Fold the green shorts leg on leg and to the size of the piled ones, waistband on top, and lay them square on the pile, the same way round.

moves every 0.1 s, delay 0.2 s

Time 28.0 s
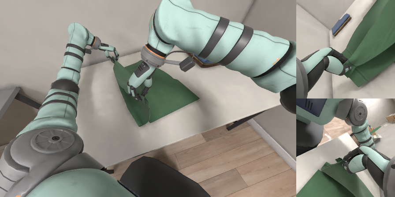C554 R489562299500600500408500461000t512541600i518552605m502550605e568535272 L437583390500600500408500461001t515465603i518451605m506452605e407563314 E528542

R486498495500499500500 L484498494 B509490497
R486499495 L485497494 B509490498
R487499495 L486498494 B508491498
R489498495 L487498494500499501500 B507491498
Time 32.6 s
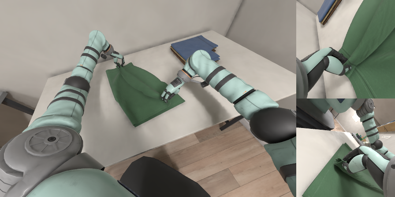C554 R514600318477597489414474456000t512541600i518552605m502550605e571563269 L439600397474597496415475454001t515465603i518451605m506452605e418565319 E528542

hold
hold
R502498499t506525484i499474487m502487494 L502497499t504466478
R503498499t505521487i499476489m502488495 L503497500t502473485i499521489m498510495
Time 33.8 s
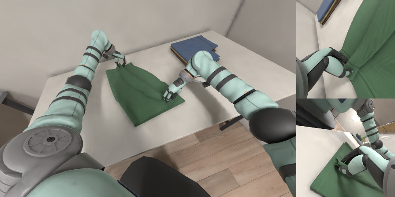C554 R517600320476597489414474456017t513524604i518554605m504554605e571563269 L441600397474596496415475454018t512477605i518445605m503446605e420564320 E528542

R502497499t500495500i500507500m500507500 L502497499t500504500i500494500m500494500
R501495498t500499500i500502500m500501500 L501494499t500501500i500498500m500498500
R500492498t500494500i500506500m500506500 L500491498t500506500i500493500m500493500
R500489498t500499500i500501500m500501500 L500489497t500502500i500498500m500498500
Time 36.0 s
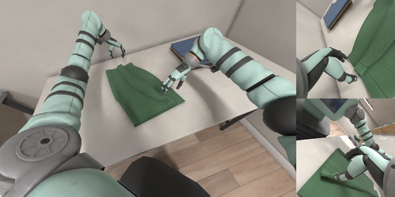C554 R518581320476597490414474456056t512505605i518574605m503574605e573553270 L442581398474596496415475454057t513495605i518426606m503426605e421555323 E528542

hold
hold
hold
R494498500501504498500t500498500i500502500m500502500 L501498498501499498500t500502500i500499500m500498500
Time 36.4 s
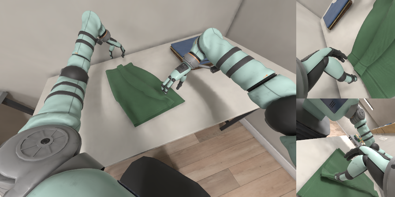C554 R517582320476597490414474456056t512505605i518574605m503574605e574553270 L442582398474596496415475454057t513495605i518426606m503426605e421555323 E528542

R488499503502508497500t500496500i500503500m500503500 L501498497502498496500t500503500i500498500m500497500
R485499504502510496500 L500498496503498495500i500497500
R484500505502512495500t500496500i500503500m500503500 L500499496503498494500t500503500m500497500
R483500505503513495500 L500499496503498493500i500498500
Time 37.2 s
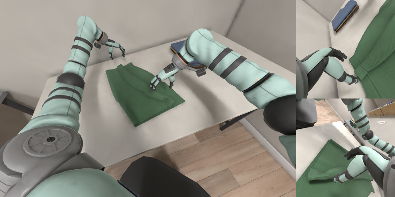C554 R506583325487599499403487481067t512499605i518579605m503579605e573552271 L443582397488599501415490448066t512500605i518421606m503421605e415560319 E528542

R480503503503516494500t500498500i500503500m500503500 L503500491504497492500t500503500i499497500m500497500
R481504503504516494500 L504501491504497491500
R482505503504517493500t500497500i500502500m500503500 L504502490504498491500t500503500i500497500m500497500
R483505501503517493500e489485504 L504503489504497491500
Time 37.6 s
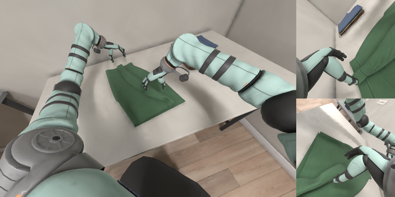C554 R498585328498600505400498505072t512497605i518582605m503582605e570550272 L444583394500600507417504444072t512503605i518418606m503419605e409565314 E528542

R483505500503517494500t500497500i500502500m500503500 L504503489504497491500t500503500i500498500m500497500
R485505500505517496500 L504503489504497492500
R486506499506516498500t501498500i500503500m500503500 L504503489504497492500t500502500i500498500m500497500
R488507497506515499500 L505504489503498492500
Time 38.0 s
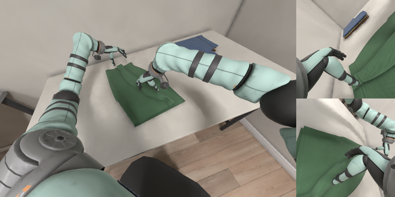C554 R490588329510599509405507531078t512494605i518584605m503584605e566544273 L446585390513598514421519441078t512506604i518415606m503416605e404573308 E528542

R489508497506514500500t500497499i500502499m500503500 L505504489503498493500t501502499i500498499m501497500
R489507497506513501500 L504506488
R490507496506512500500t500497499i500502499m500503500 L503507487501499498500t500503499i500496499m500497500
R492507496505511500500 L503509486m500498500
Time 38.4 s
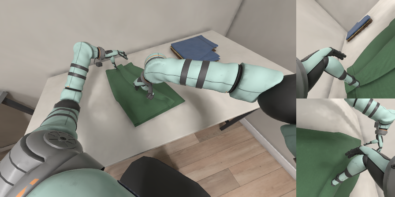C554 R485592329514598515415504552081t513492604i518587605m503587605e563540274 L448587386523595519426530440081t513508604i518415606m503413605e402580302 E528542

R493506497504509500500 L503510486e501512490
R496503498502506500500 L502506490i500497499e503508495
hold
hold
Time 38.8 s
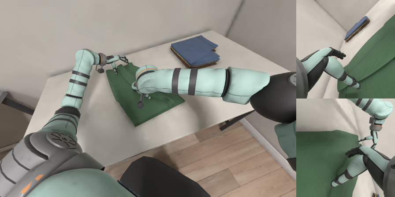C554 R482596329517597519423500564081t513490603i518588604m503590605e559540275 L449592381524595520427531439081t512510603i518412605m503411605e401586296 E528542

hold
R501498498
hold
L500498499
L501498500
hold
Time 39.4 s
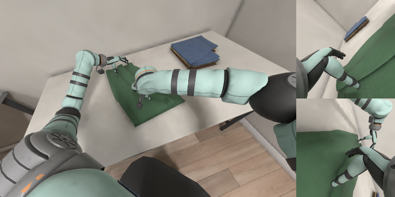C554 R482596328517597519424500565081t513489603i518589604m503590605e558540275 L449592381524595520427531439081t512510603i518411604m503411605e401587296 E528542

hold
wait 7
Le494493501
Le483481499
Le479473499
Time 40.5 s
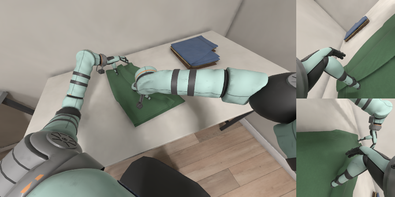C554 R482596328517597519424500565081t513489603i518589604m503590605e558540275 L450592381524595520427531439081t512510603i518411604m503411605e401587296 E528542

Le480470499
Le483471500
hold
L500498499
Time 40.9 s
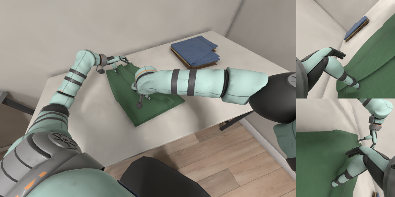C554 R482596328517597519424500565081t513489603i518589604m503590605e558540275 L450592381524595520427531439081t512510603i518411604m503410605e392576295 E528542

hold
hold
hold
hold
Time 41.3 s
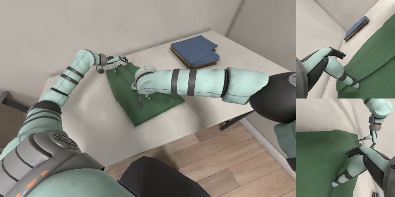C554 R482596328517597519424500565081t513489603i518589604m503590605e558539275 L449592381524595520427531439081t512510603i518411604m503410605e390571295 E528542

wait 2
R500502499 L500501498
R500505499 L500505498
R501507499 L500507499
R501507499501500500500 L501506499500501500500
R501506499 L501506499
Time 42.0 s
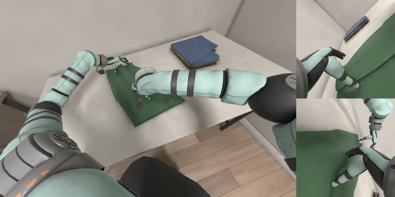C554 R481597328517597519424500565081t513489603i518589604m503590605e558540275 L449593381524595520427531439081t512510603i518411604m503410605e390572295 E528542

R501506500 L501506499
R503506501 L502505499
R504505502 L503504501
R506503504 L506503503
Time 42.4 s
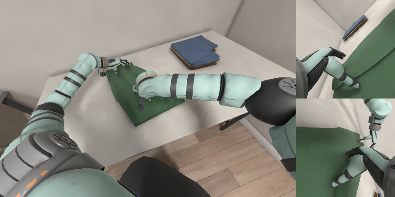C554 R482601329517597520424500565081t513489603i518589604m503590605e558543275 L450597381524595519426531440081t512510603i518411604m503410605e391575294 E528542

R508501505 L508501505
R509500506 L508499506
R509499506 L508498506
R508498505 L508497506
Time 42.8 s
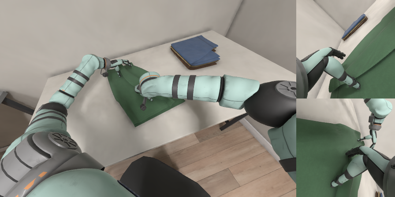C554 R484603331517597520424500565081t513489603i518589604m503590605e559545274 L452599383524595519426531440081t512510603i518411604m503410605e393576296 E528542

R508498505 L509498505
R509498506 L508498505
R509498506 L508498506
R508498506 L508498506
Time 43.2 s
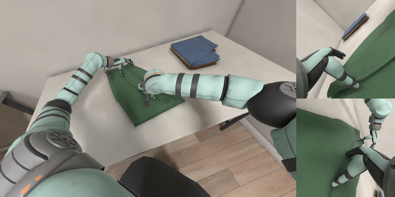C554 R488603334517597520424500565081t513489603i518589604m503590605e561545274 L455599386524595519426531440081t512510603i518411604m503410605e397576300 E528542

R508498505 L508498505
R508498505 L508497505
R507498505 L508497505
R507498504 L507498504
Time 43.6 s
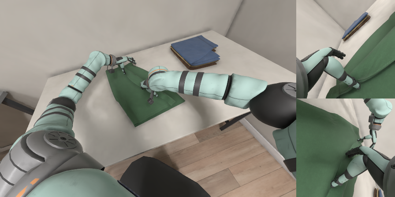C554 R491603337517597520424500565081t513489603i518589604m503590605e562546274 L459599389524595519426531440081t512511603i518411604m503410605e400576303 E528542

R507498504 L506498504
R506498504 L506497504
R505499503 L505498503
R503499501 L503498501
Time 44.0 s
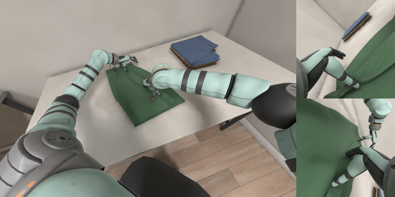C554 R494603340517597520424500565081t513489603i518589604m503590605e563546274 L462599392524595519426531440081t512511603i518411604m503410605e403576305 E528542

R502498499
hold
hold
hold
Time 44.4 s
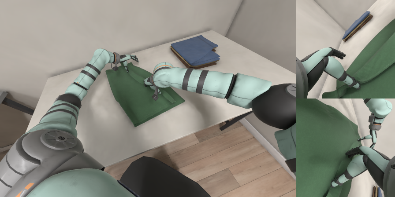C554 R496603341517597520424500565081t513489603i518589604m503590605e564546274 L463599393524595519426531440081t512511603i518411604m503410605e404576306 E528542

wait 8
R503498501 L503498500
R505498503 L504498502
R506499503 L505498503
R506499504 L506498503
R507498504 L506498503
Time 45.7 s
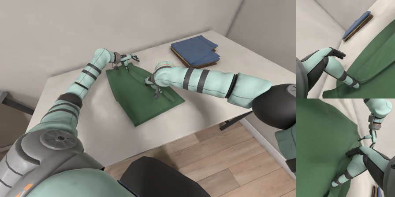C554 R497603342517596520424500565081t513489603i518589604m503590605e564546274 L464599394524595519426531440081t512511603i518411604m503410605e405576307 E528542

R508498505 L506497504
R508498505 L506497504
R508498505 L507498504
R509498506 L507498505
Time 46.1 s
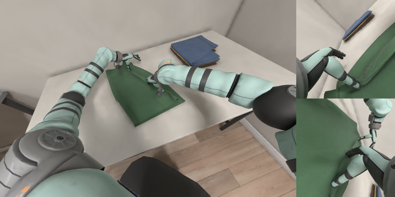C554 R500603345517597520424500565081t513489603i518589604m503590605e565547273 L467599396524595519426531440081t512511603i518411604m503410605e408576309 E528542

R509499506e498500500 L508498505
R509499507500501500500m501500500 L508498505
R509498507 L507498505
R509498506 L507498505
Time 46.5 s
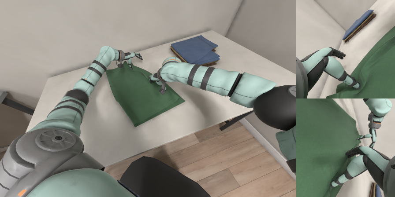C554 R504603348517597520424500565081t513489603i518589604m503590605e565547273 L470599399524595519426531440081t512511603i518411604m503410605e412576311 E528542

R510498506 L508497505
R510498506 L508498505501499501500
R510498507 L508498505
R510498507i499500500 L508498505
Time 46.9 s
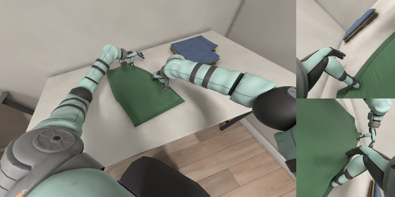C554 R508603352517597520424500565081t513489603i518589604m504590605e565548273 L473599402524595519426531440081t512511603i518411604m503410605e416576314 E528542

R510498507m499500500 L508497505
R510497506 L507496505
R509496505 L507495504
R507495504 L506495503
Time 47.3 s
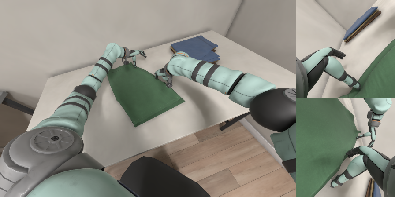C554 R512603356517597520424500565081t513489603i518589604m504590605e564549273 L476599405523595520426531440081t512511603i518411604m503410605e420575316 E528542

R505494503 L505494502
R504492502 L504492501
R504490500 L503489501
R503488500 L502488501
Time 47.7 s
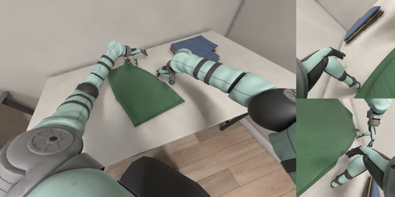C554 R515601358517597520424500566081t513489603i518589604m503590605e563549273 L479598407523595520426531440081t512511603i518411604m503410605e423574318 E528542

R502487500 L502487500
R502487499 L502486499
R502488498 L502488499
R501492498 L501492499
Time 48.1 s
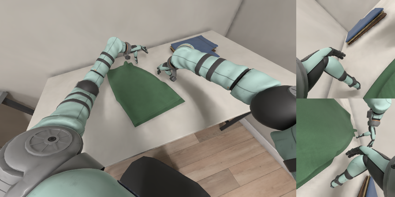C554 R516597359517597520424500565081t513489603i518589604m503590605e563547273 L480593408523595520426531440081t512511603i518411604m503410605e425571319 E528542

hold
hold
hold
hold
hold
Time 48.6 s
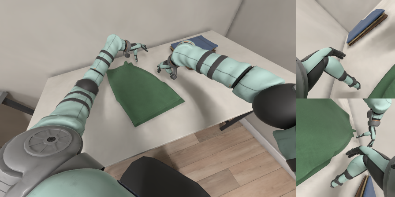C554 R516595359517597520424500566081t513489603i518589604m503590605e564546273 L480591408523595520426531440081t512511603i518411604m503410605e425570320 E528542

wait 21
L495497493
L488496489
L483495488
L481496488
L479496488500501499500
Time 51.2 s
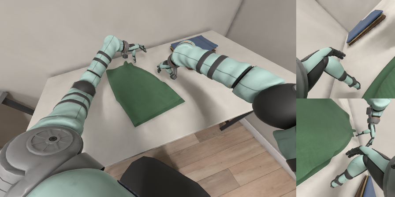C554 R516595359517597520424500566081t513489603i518589604m503590605e564546273 L476591405523595520426531440081t512511603i518411604m503410605e421571318 E528542

L478497489
L477498491
L476498492499500500500
L474499493
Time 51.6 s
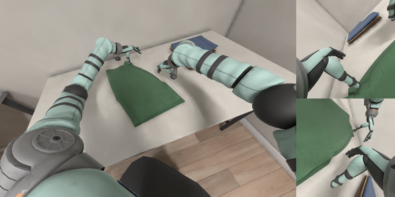C554 R516595359517597520424500565081t513489603i518589604m503590605e564546273 L467590401524595520426532440081t512511603i518411604m503410605e413571314 E528542

L472500496
L474502499
L477505503
L483507506
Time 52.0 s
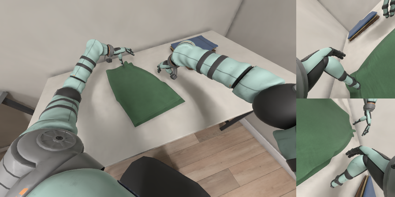C554 R516595359517597520424500566081t513489603i518589604m503590605e564546274 L455591400524595519426531440081t512511603i518411604m503410605e406571311 E528542

L490509507
L495511507
L498512507
L502508505
